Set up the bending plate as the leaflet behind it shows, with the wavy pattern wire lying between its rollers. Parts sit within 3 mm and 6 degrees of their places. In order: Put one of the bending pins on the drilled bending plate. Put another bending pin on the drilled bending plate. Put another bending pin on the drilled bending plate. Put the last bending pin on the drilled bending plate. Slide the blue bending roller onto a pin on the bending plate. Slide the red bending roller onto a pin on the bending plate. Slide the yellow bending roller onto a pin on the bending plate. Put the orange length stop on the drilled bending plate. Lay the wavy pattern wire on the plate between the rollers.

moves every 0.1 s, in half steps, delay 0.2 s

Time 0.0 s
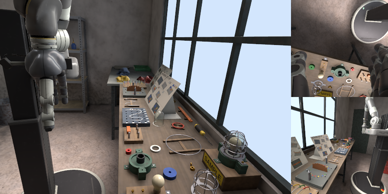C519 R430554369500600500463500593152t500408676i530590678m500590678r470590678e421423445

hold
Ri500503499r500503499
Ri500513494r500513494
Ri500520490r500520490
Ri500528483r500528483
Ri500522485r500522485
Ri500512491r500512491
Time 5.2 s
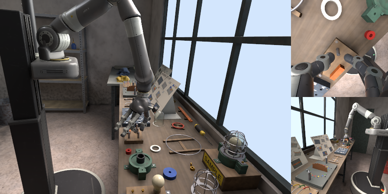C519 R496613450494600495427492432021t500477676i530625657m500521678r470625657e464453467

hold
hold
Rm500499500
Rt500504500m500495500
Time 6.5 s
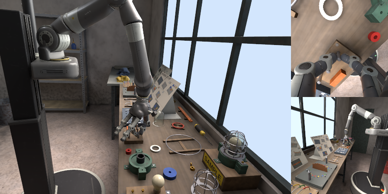C519 R496618450495600495426493433006t500483676i530625657m500513679r470625657e466457466

R500490500t500511495i500492506r500492506
R500472500i500492506m500484493r500492506
R498452506500496500500i500492506r500492506
R499432516500492500500i500492505r500492505
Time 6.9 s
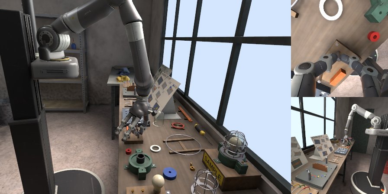C519 R496616450495600495426493433004t500484675i530617663m500511677r470617663e466456466

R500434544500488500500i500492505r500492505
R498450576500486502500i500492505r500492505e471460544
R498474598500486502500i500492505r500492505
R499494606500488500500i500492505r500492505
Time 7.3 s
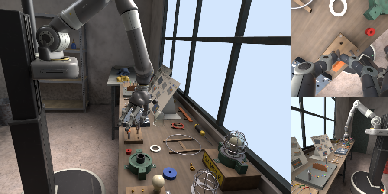C519 R496603457496600495431494428004t500484675i530607669m500511677r470607669e459446471

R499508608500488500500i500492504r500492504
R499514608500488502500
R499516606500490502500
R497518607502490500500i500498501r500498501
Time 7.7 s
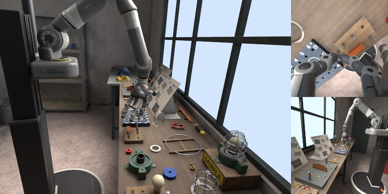C519 R496602480496600494438493422004t500484675i530598675m500511677r470598675e457443485

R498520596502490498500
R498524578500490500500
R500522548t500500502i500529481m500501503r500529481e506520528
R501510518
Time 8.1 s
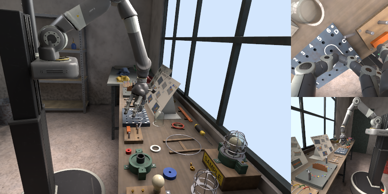C519 R495606500496600494444493418000t500487674i530595676m500505675r470595676e457447500

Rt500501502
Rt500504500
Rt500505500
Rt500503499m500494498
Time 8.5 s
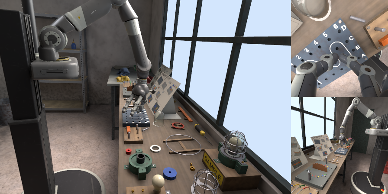C519 R495609506496600494446493416000t500486676i530623658m500507678r470623658e458450504

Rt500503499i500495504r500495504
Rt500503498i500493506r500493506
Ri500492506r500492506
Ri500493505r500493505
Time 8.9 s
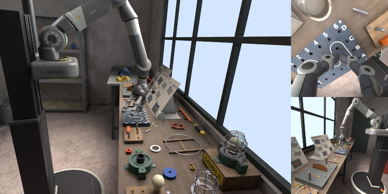C519 R495609506496600494446493416000t500487676i530622659m500507678r470622659e458450503

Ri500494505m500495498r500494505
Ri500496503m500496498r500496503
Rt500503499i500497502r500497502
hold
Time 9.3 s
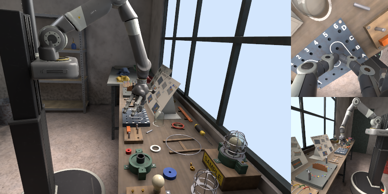C519 R495609506496600494446493416000t500487676i530614666m500507678r470614666e458450503

Ri500499501r500499501
Rt500502499
Rt500493503i500501499m500507503r500501499
Rt500473508i500506496m500528508r500506496
Rt500445508i500511492m500559507r500511492
Rt500428497i500512491m500566500r500512491
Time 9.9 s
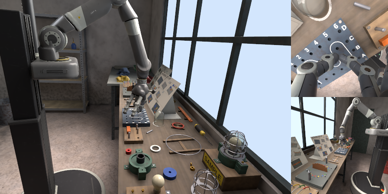C519 R495609506496600494446493416000t500486676i530611668m500508679r470611668e458450503

Rt500450495m500549495
Rt500468491m500533491
Ri500503497m500516494r500503497
Rt500492497
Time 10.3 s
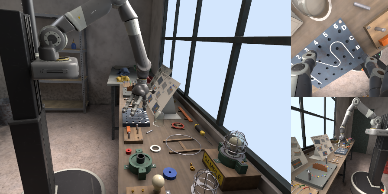C519 R495609506496600494446493416114t500430684i530622660m500568685r470622660e458450503

Rt500498498m500500499
R504500494498494498500t500508499m500490500
R505500488498488498500t500509499m500489500
R508500479498478496500t500511499m500490499
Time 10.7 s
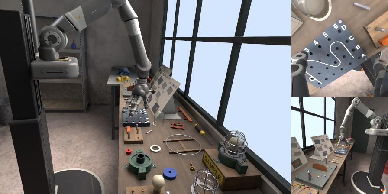C519 R495609506496600494446493416152t500410677i530622660m500589678r470622660e458450503

R516502471497470492500t500508499m500490499
R517502466495468492500t500507499m500489499
R517502464495466492500t500506500m500488500
R517504464497464490500t500506500m500488500
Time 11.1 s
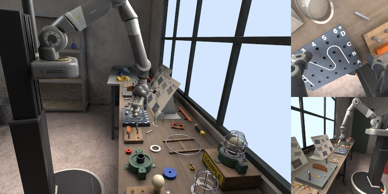C519 R497609502500600492457493410131t500422676i530622660m500576678r470622660e458449502

R515506465497464490500t500507500m500487500
R515506467497466492500t500508500m500488500
R516508469499466492500t500508499m500488500
R513510467499464490500t500509500m500488496
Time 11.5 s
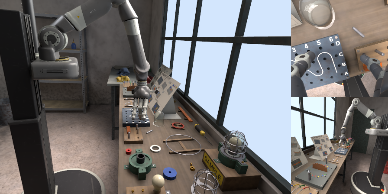C519 R501610494509599491485492401106t500430676i530622660m500560678r470622660e459449499

R513510467501464490500t500509500m500488491
R514512471501466490500t500510500m500487484
R514514469501466490500t500510500m500488486
R514518469501466492500t500510500m500489492
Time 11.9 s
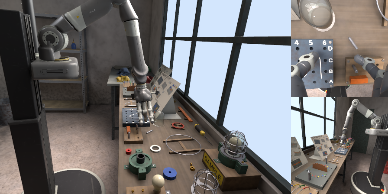C519 R505612487518598494512492401081t500439676i530622660m500543674r470622660e461450492

R514518469503466492500t500511493m500490497
R514520469505466492500t500512489m500489499
R512522471505466492500t500512485m500494500e515524443
R512524473505466492500t500513487m500495500e514526445
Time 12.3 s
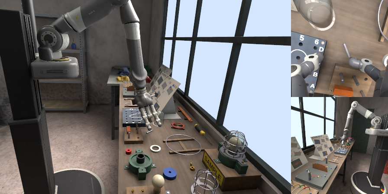C519 R508616480525597501538492408055t500451675i530622660m500529661r470622660e465453482

R512522477505468492500t500510492e511524435
R508518479504476494500t500507497e507522441
R505514486504482496500t500505500e505516457
R504508494t500505501e502510476
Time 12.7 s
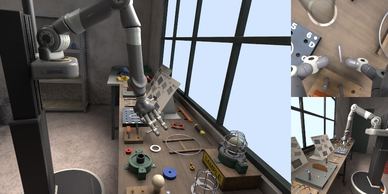C519 R511621475529595512560492420031t500467658i530622660m500522660r470622660e468459469

Rt500504500e501502492
Rt500503499i500502498m500496499r500502498
Rt500503500i500503497m500499500r500503497
R498502500t500502499m500498499r500503497
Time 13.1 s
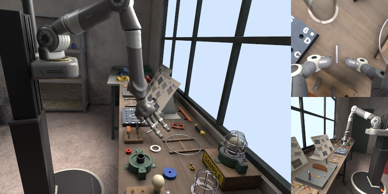C519 R512622473530594516566492425025t500472658i530622660m500521660r470622660e468461463

R498512500498500500500t500502500m500502500
R498526500t500503500i500505496r500505496
R498532502498500502500
R500530500
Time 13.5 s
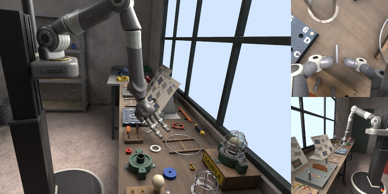C519 R512624473530594515566491425021t500475658i530621661m500519660r470621661e469462464

R500526498i500501499r500501499
R500520500
R500512500
hold
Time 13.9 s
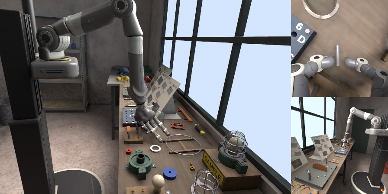C519 R512630473529595515566492425020t500477658i530625657m500521660r470625657e472468466

Rt500499501
hold
Rt500502501m500497500
Rt500503501m500495500
hold
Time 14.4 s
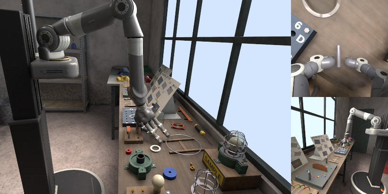C519 R511631473528595515566492425019t500478657i530625657m500521660r470625657e473469466

Rt500503501m500495500
Rt500503501m500495500
Rm500495500
Rt500503501m500495500
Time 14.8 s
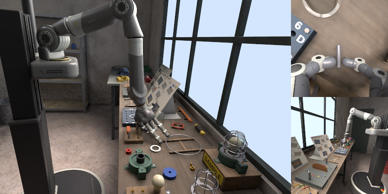C519 R511631473528595515566492425010t500481657i530625657m500515660r470625657e473469466

Rt500503501m500495500
Rt500503501m500495500
Rt500500499i500499501m500497498r500499501
Rt500503498i500495504m500493495r500495504
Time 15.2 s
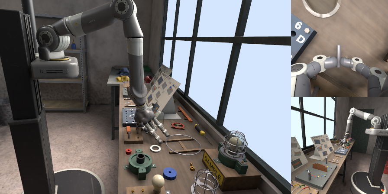C519 R511631473528595515566492425003t500484657i530625657m500510660r470625657e473469466

Rt500505497i500493506m500490493r500493506
R500504498i500493506r500493506
Rt500507497i500492506m500489494r500492506
Ri500492506r500492506
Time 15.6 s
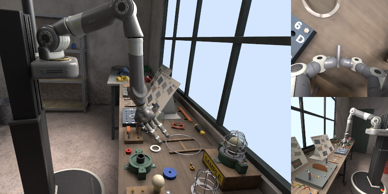C519 R512631473529595515566492425003t500483657i530621660m500509660r470621660e473469466

Ri500492506r500492506
Ri500492505r500492506
Ri500492505
hold
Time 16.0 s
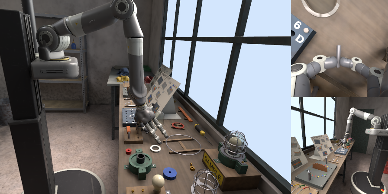C519 R512631473529595514566491425003t500483657i530611668m500509660r470616665e473469467

Ri500494503r500492505
hold
Ri500495502r500492505
Ri500495502r500492505
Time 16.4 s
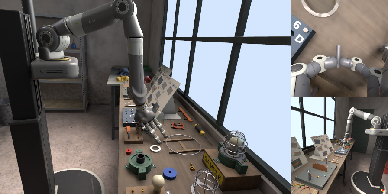C519 R512631473529595513566490425002t500483657i530602673m500509660r470614666e473469468

R498504502i500495502
R498498502
R498488502
R498482500r500492505
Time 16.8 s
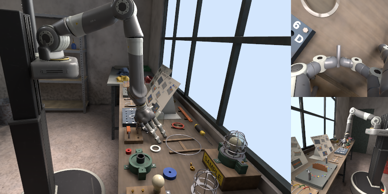C519 R512631473529595513566490426002t500484657i530596675m500509660r470613666e473469468

R500480500t500506497i500499501m500491495r500492505
R500478500500500500500t500504498i500498501m500494497r500492505
R500478498t500503499i500499500m500495498
R500478500i500501499r500497501
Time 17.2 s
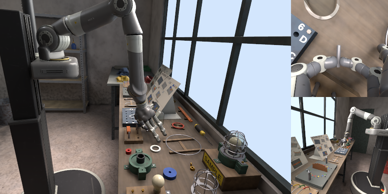C519 R512627473529595514566491425002t500484657i530595676m500510660r470603672e471466466

R500482500i500503499r500500499
R500488500t500503498i500503499r500501499
Rr500499500
hold
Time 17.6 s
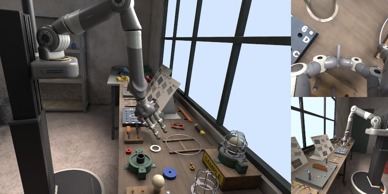C519 R512623472529595514566490425002t500484658i530596675m500509660r470599674e469462465

hold
R498496504500494498500
R495492510500486494500
R489486519497478490500
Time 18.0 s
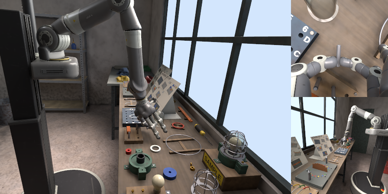C519 R512623473529595514566490426002t500484658i530597675m500509660r470598675e469461465

R484482525495470486500t500505498m500494497
R482480530495468484500i500499500m500493496r500499501
R482482530495468484500t500506497m500492495r500498501
R484484527495466484500t500507496i500499501m500490494
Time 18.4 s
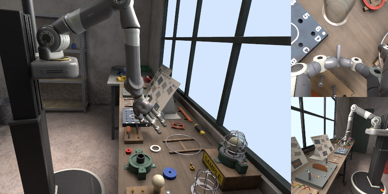C519 R509619477534592518578483440002t500484658i530597675m500509661r470598675e468459472

R484484529495466482500i500499501m500489494r500498501e495496543
R484484529495468482500t500508495m500488493e496498545
R482484530493468483500
R482486530492468481500r500499500
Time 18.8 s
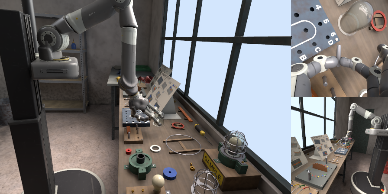C519 R506616484540588523588470462002t500484658i530596676m500509661r470596676e467457481

R484486529492468481500
R484488529492470481500
R484488529492470479500
R484490527490470479500
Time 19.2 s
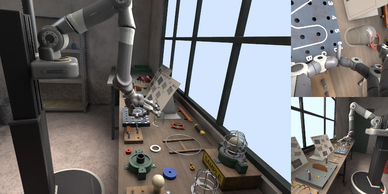C519 R502612490546584529589455487002t500484658i530595676m500509661r470594676e466457490

R484490529490470479500
R484492529490472479500e501516536
R486492529488472479500
R484492529488472477500
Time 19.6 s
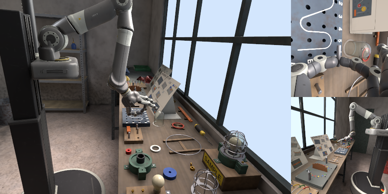C519 R499610496552579534582443508002t500484658i530595676m500509661r470594676e466459496

R484494529488474477500
R484494529488474477500
R486494531488474475500
R486496529486474475500
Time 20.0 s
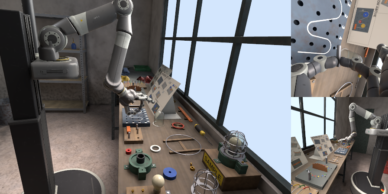C519 R496608503557572539565431532002t500484658i530595676m500509661r470594676e466463503

R486498529486476475500
R486498529486476475500
R486498529486476475500
R486498529486478473500
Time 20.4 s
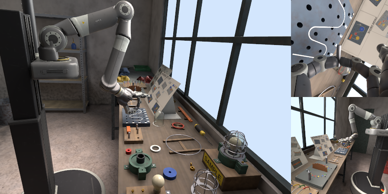C519 R493607510562565543543425551002t500484658i530595676m500509661r470594676e466468509

R486500529486478473500e502536530
R486500531486478473500
R486500531484480473500
R486502529484480473500
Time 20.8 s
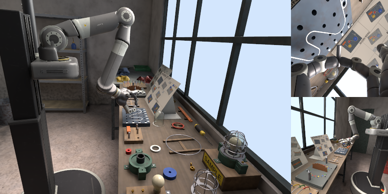C519 R490606517566558548518426565002t500484658i530595676m500509661r470594676e467475516

R488504529484480471500
R488504529484482471500
R488504529484482471500
R486506531484482471500
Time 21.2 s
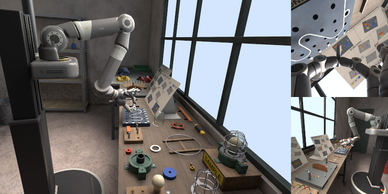C519 R487606523570551551495433574002t500484658i530595676m500509661r470594676e467482521

R488506529482484471500
R488506529482484471500
R488508529481486469500
R488510531481486469500e494542521
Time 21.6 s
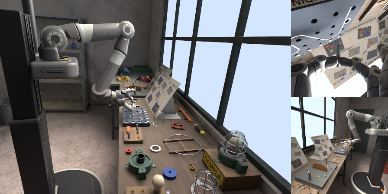C519 R485607530573541554469449580002t500484658i530595676m500509661r470594676e466491525

R488510531481486469500e493542519
R488510531482488471500e493542513
R490510529482488471500e493538513
R488510529481488469500e493542513
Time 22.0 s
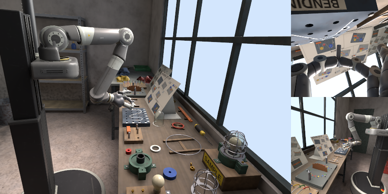C519 R482609536575533557452468582002t500484658i530595676m500509661r470594676e465499530

R490510527484490471500
R492510521488494479500
R495506514493496487500
R498504506495498492500
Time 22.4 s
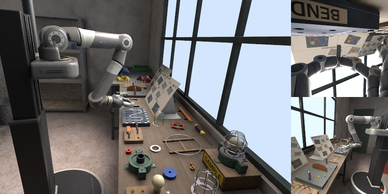C519 R480611543577524559440494580002t500484658i530595676m500509661r470594676e463508533

Rt500507496i500499500m500490495
Rt500505497m500494497r500499501
Rt500504497m500495497r500501500
R500500500i500502499r500502499
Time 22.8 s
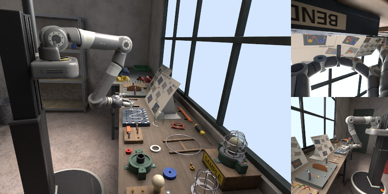C519 R479612545577522560439499579002t500484658i530595676m500509661r470594676e463510533

R500504500i500503499
R500508502r500502499
R500508502502500498500
R498508500
